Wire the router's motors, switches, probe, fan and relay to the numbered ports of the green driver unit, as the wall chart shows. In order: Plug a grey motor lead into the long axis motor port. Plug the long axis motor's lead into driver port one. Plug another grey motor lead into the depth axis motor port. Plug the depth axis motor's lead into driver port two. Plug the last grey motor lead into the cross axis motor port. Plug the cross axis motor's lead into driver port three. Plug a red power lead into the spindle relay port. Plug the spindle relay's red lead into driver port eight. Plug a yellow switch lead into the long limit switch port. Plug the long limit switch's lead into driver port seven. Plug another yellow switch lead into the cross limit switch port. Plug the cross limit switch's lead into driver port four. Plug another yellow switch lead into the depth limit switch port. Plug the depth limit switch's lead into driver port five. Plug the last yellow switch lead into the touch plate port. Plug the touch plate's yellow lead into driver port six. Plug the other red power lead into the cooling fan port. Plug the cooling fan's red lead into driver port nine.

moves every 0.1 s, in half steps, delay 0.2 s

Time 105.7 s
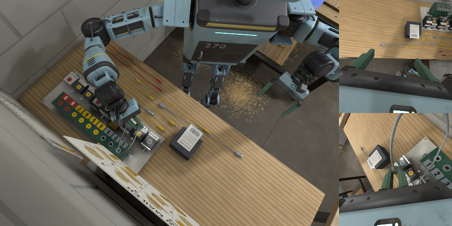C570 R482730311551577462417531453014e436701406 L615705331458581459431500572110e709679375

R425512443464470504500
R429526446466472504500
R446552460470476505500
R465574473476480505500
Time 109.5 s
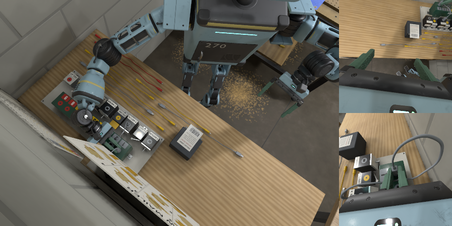C570 R459759294563561451439500421014e445720395 L615705331458581460431500572110e709680375

hold
R500498502
R493494504
R483484512
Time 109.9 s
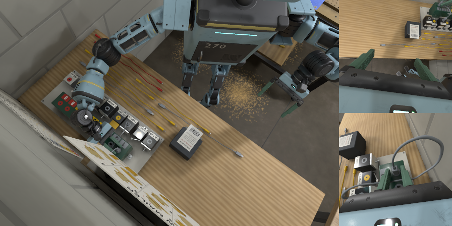C570 R459759294562562452439500421028e445719395 L615705331458581459431500572110e709679375

R467466525
R456448537
R453426540
R462406538
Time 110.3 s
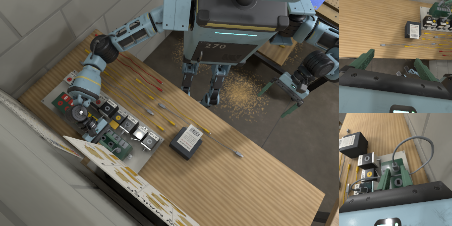C570 R453753298562562452439500421028e443717397 L615705331458581459431500572110e709679375

R489394538
R519392542
R534392545
R537398544
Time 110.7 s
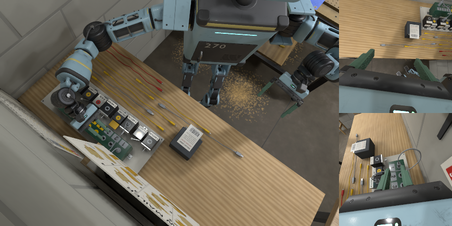C570 R448732307562562452439500421028e437706406 L614705331458581459431500572110e709679375

R531418534
R523442524
R512470511
R503492503
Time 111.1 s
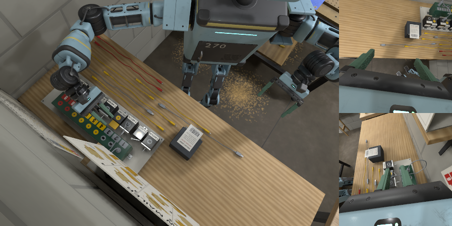C570 R456712315562562452439499421028e433694416 L615705331458581459431500572110e709679375

hold
hold
R500500500
hold
hold
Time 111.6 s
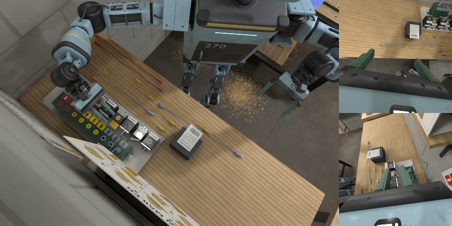C570 R456709316562562452439500421028e433692417 L615705331458581459431500572110e709679375

R530508497495492505500
R562518492487484509500
R589526488482476516500
R602530485476468521500e505524472
R606530486474464523500e508534465
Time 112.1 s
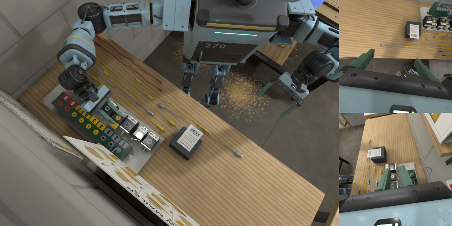C570 R465712315563562453446492416028e433693417 L614705331458581459431500572110e709679375

R604528488472464522500
R600526487472462524500
R597530488471460526500
R593526487469462526500
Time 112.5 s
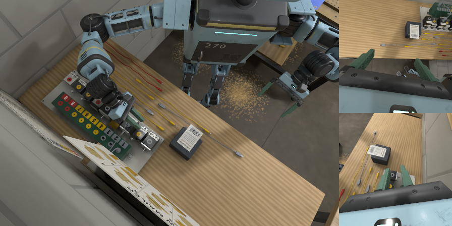C570 R489718312564564457473466410028e435700410 L615705331458581459431500572110e709679375

R593528489470460524500
R589526488472460524500
R587526488471460526500
R587526488469460527500
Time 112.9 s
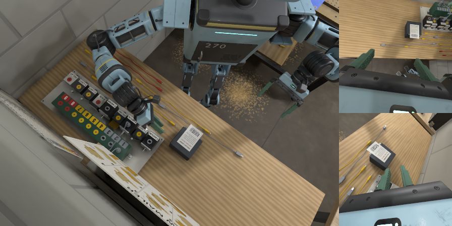C570 R509725310563567462509445417028e440710398 L615705331458581459431500572110e709679375

R585524489469460526500
R585524489469460526500
R583526489469460526500
R585526489469460526500
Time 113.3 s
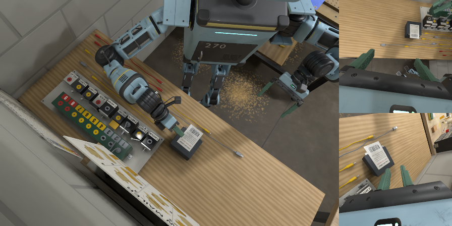C570 R528730307561571464544433440028e449717385 L615705331458581459431500572110e709679375

R583526487471460526500
R583526487471460528500
R583526487469460527500
R585526487469460526500
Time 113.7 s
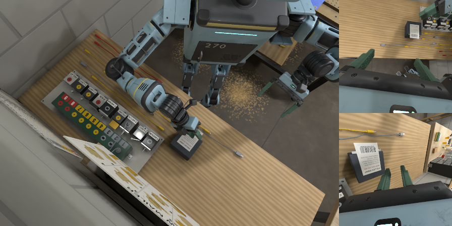C570 R545735305557574466568433469028e460721373 L615705331458581459431500572110e709679375

R585528487469460526500
R588528486469460526500
R590528486472462524500
R592530487472462524500
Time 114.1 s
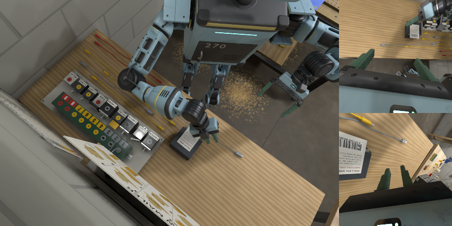C570 R564741302552578465584447508028e474722362 L615705331458581459431500572110e709679375

R592532485471462526500
R594536484472462524500
R596542484472464522500
R592554485472466522500
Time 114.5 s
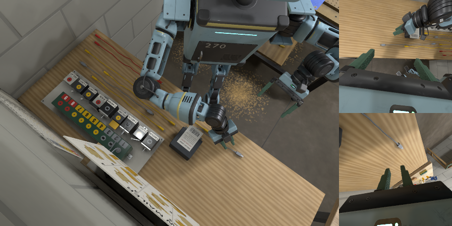C570 R587749298548579462584472547028e490721354 L615705331458581459431500572110e709679375

R581564487475468521500
R551566492482478514500
R519558496490488508500
R500536500
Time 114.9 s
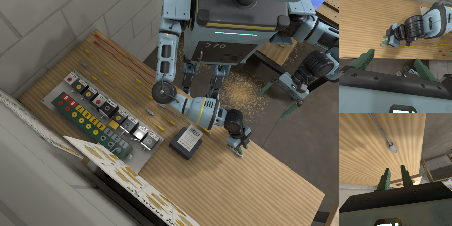C570 R606762295545579458571497570028e509721349 L615705331458581459431500572110e709679375

R498512501
R498502500500500500500
hold
R500500500
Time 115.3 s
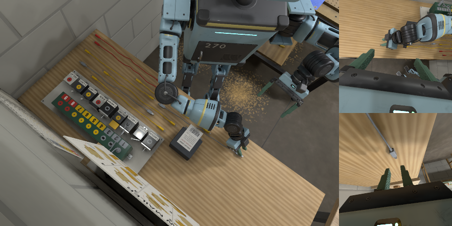C570 R607768295545579457569500572028e512723350 L614705331458581459431500572110e709679375

hold
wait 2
R503538497
R503572495
R503570497
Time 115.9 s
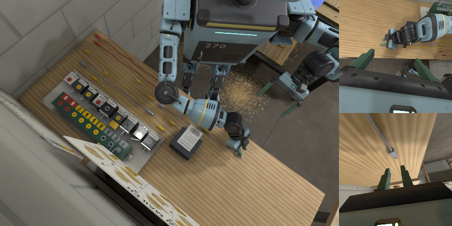C570 R607768295544579457569500572028e512723350 L615705331458581459431500572110e709679375

R500544498
R500528500
R500518500
R500508500500498500500
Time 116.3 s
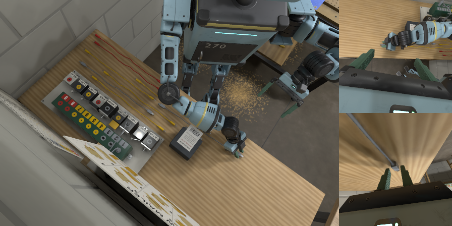C570 R608781294544579457569500572028e515729353 L615705331458581459431500572110e709679375

hold
hold
R500508502500500500472
hold
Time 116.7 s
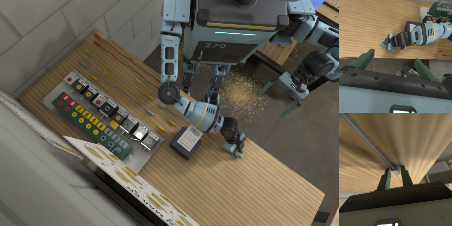C570 R608783294545578458568500573028e515729353 L614705331458581459431500572110e709679375

hold
R493508494501502502500
hold
hold
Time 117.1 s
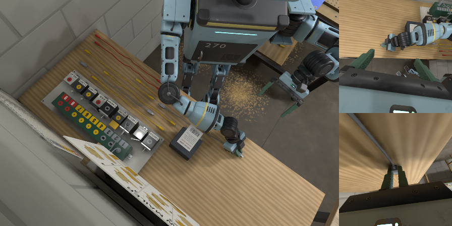C570 R608783295546578458568499573014e515730353 L615705332458581459431500572110e709679375

hold
R495490497
R494468499501502502500
R491436510509510496500e481484491
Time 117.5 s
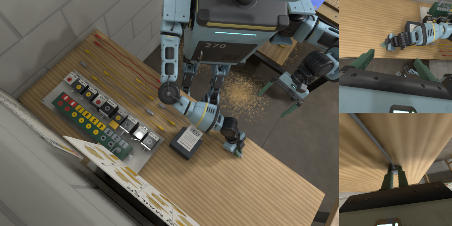C570 R608783295546578458569499573014e515729353 L615705331458581459431500572110e709679375

R481422528517522490500
R463436553524530485500
R448454572529534482500
R439474582533538481500
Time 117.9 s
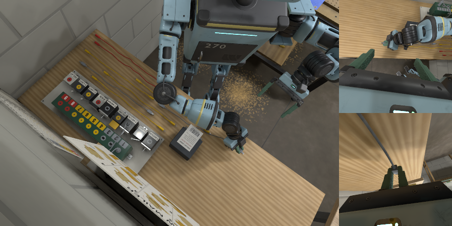C570 R605769299545580459576490564014e510727352 L615705331458581459431500572110e709680375

R439484584533540481500
R442490581534542479500
R443494577534544479500e444538546
R440492570534544479500
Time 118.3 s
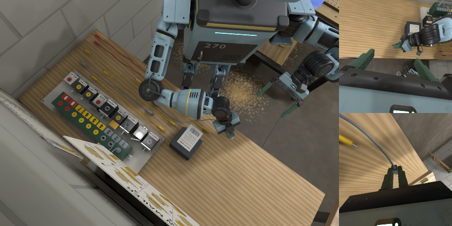C570 R593764314545582465587469539014e495730356 L614705331457581459431500572110e709680375

R436490561532544479500
R431488549532544479500
R427484540532546479500
R424480527532546479500
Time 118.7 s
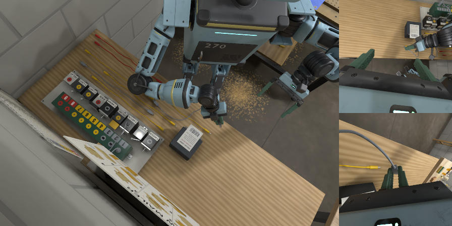C570 R580761329548582469587450500014e482737367 L615705331457581459431500572110e709679375

R423478514530546478500
R421478502530546478500
R423476494530544476500
R425474486528544476500
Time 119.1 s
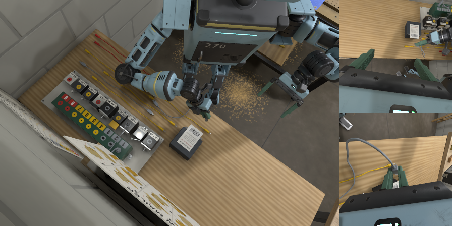C570 R560756335551581471567441455014e467737379 L615705331457581459431500572110e709679375

R425474480528546478500
R426474474526546475500e458478547
R427472468526546475500e463480543
R426472464526544475500
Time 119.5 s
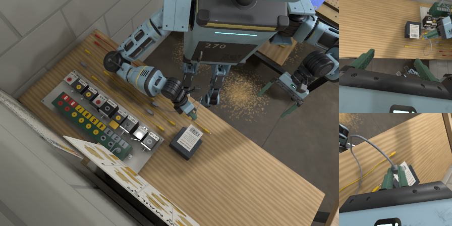C570 R543750331556578470535446424014e455732389 L615705331457581459431500572110e709679375

R425472460527544474500
R424472457525544473500
R422472455524544475500
R420476454523542475500
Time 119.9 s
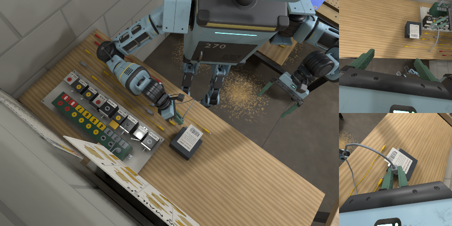C570 R527744323560572466496460408014e447727398 L615705331458581459431500572110e709680375

R415478451523542473500
R411488450521540472500
R411502450521538474500
R430536459518534478500
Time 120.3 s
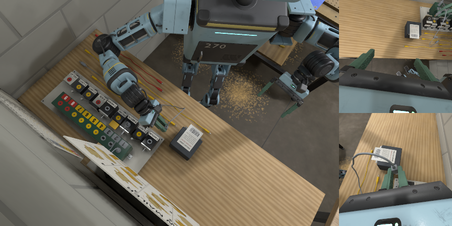C570 R509738313562566459460482410014e443722403 L615705331458581459431500572110e709680375

R453568472512526482500
R477574486506514491500
R493562496
R500544500
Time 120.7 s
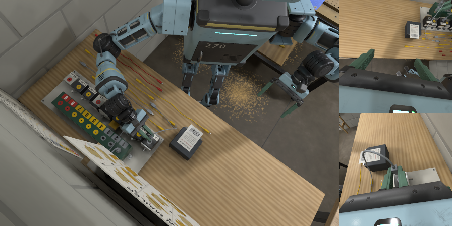C570 R496746306563562453441499419014e443724405 L615705331458581459431500572110e709680375

R502528500
R500514500
hold
hold
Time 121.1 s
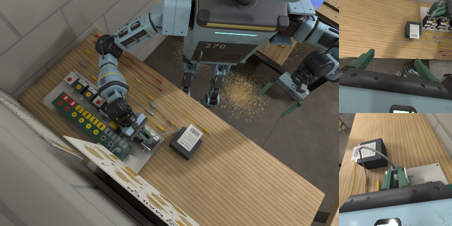C570 R495757305562562452439500420014e445728406 L615705331458581459431500572110e709679375

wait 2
R497506503
R494514507
R495516505
R498514501
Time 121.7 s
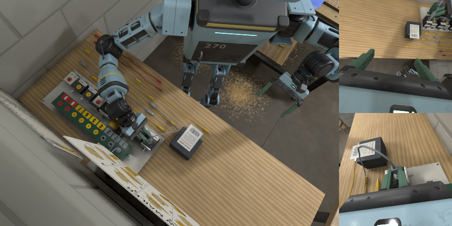C570 R494758306562562452439500420014e445728407 L615705331458581459431500572110e709679375

R500512500502500500500
R500512500
R500512500
R500514500
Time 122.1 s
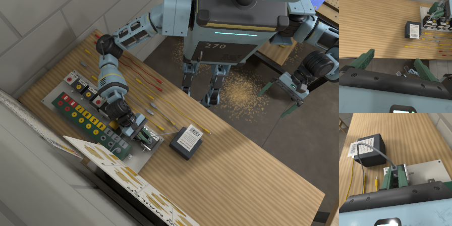C570 R494761306562562453439500420014e445729408 L615705331458581459431500572110e709680375

R500510500
hold
hold
R500514500
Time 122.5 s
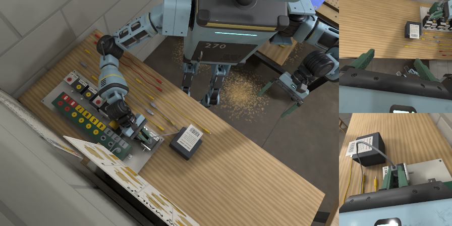C570 R494763306562562453439500421014e446730408 L615705331458581459431500572110e709679375

R500522500500500502500
R502528500
R500532500
R500532500
hold
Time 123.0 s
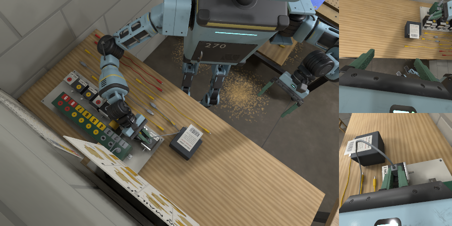C570 R494764306562561451439499421014e446731408 L615705332458581459431500572110e709679375

hold
hold
R502512500
R502502500505500503514
R502500500
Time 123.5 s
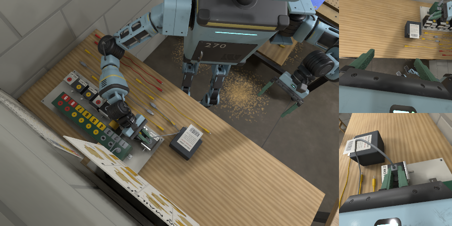C570 R494765306563561451439499421014e446731408 L615705332458581459431500572110e709680375

hold
R502498500
R500496500
R493492504
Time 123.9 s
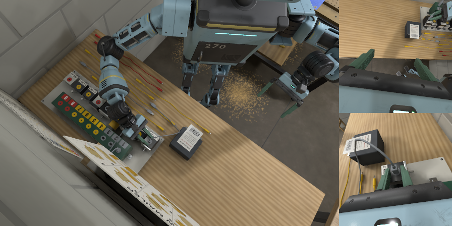C570 R494765306562563453439500421028e446731408 L614705331458581459431500572110e709680375

R483484512
R470468524e481476526
R458448531e473462535
R457424533
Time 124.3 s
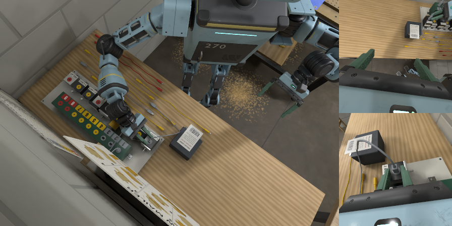C570 R493764307562563453439500421028e445729409 L615705331458581459431500572110e709679375

R464404529
R475390521
R480392514
R484416508
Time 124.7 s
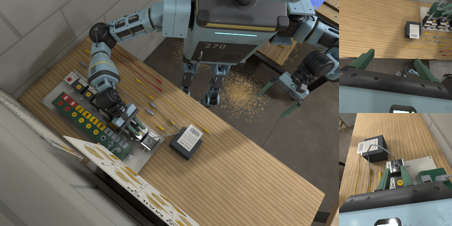C570 R483747314562563452439500421028e438717416 L614705331458581459431500572110e709680375

R483442504
R487472501
hold
hold
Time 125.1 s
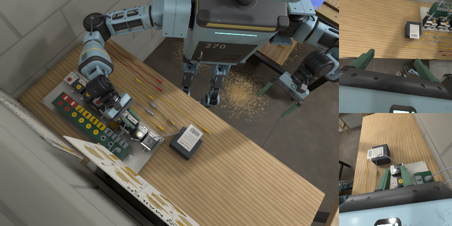C570 R479728316562563453439500420028e435707417 L615705331458581459431500572110e709680375

hold
hold
R530504511515496499500
R562506525529492499500
R590506536539488501500
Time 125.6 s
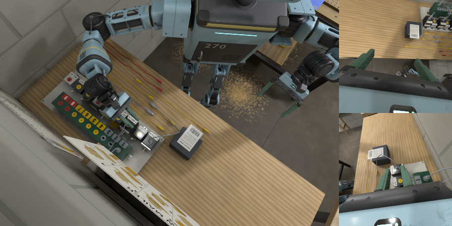C570 R479727316562563453439500420028e435706417 L615705331458581459431500572110e709680375

R606506548546484505500
R608508557549480512500
R602512563547478519500
R587522568542478529500
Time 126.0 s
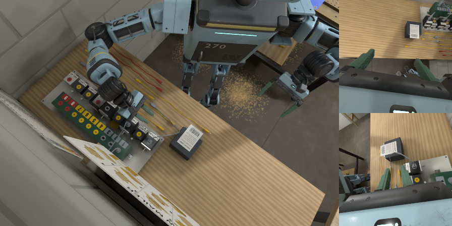C570 R497728324565573478447522418028e438711406 L615705331458581459431500572110e709680375

R569534572537478536500
R545550568531478540500e535502440
R522560565526480545500e523482454
R497568557519484550500e513470464
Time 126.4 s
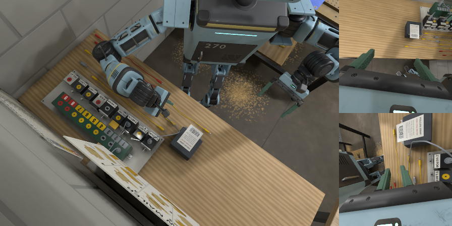C570 R517733339548586513453538420028e447717387 L615705331458581459431500572110e709680375

R478576548514486553500e509470469
R460578540509488556500e508472473
R447574533503490556500e508472477
R435572523499494555500e507472481
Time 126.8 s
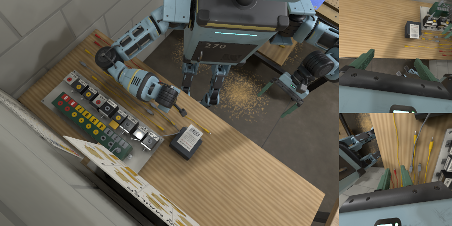C570 R518748351511594532450533420028e451712379 L615705331458581460431500572110e709680375

R428564518497496555500e509474481
R436546511496496544500e508478483
R452530505495496532500e505484487
R473514502498498516500e504492493
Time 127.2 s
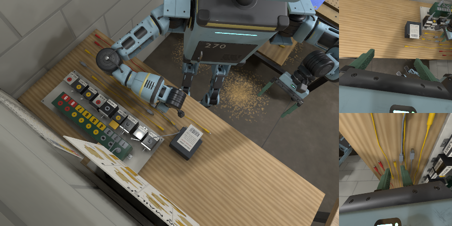C570 R504764357469590532445510417028e453706374 L615705331458581459431500572110e709679375

R492504500499500506500
hold
hold
hold
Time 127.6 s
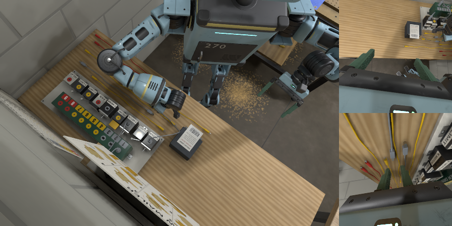C570 R497768357455585529445500416028e453703373 L615705331458581459431500572110e709679375

R508532500500518500496e508502492
R513562499500532500500e516512485
R509564498500524500500e515520489
R504550499500512498500
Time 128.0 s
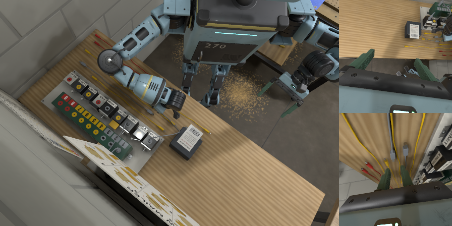C570 R498771357457585531441500419028e454704372 L615705331458581459431500572110e709679375

R502532499
R500520502500500500476
R500508500
hold
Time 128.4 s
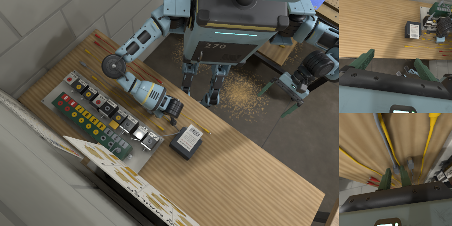C570 R499782357461585537431500427024e457708370 L615705331458581459431500572110e709679375

hold
hold
hold
R501488502
R501466502499500496500
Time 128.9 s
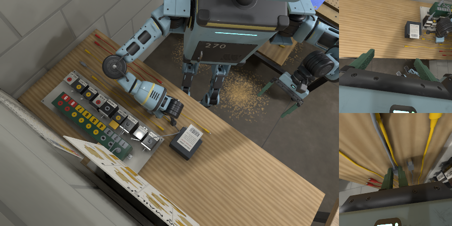C570 R499782357460584536432499427014e457708370 L615705331458581459431500572110e709679375

R498430493492500490500
R491404486485498484500
R480396473478498478500
R468398462476498472500
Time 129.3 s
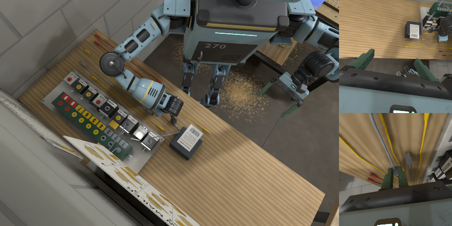C570 R499775356464587534432500427014e454704373 L615705331458581459431500572110e709679375

R462400454473498467500
R459404449469498466500
R458410445469498466500
R454414442468498463500
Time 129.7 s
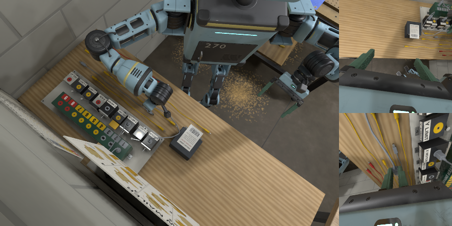C570 R493752348483597516433500426014e442693388 L615705331457581459431500572110e709679375

R451420439468496463500
R445424436468496463500
R440432432466498461500
R435440429466498461500
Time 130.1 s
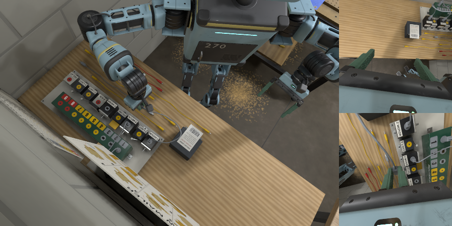C570 R483732336510599492435500424014e435688404 L615705331457581459431500572110e709679375

R430454424468498462500
R426466421470498462500
R423488420470498464500
R424512420469498466500e506508465
